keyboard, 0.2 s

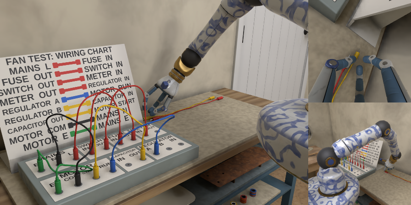R -14 411 1068, -61 78 -13, -56 -31 77, 20, tips 0 -18 147, 15 9 147, -16 9 147. Base. Camera 461, 0 34 94, 100 0 0

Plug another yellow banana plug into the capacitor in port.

> a10 f12 s7 q1 j1
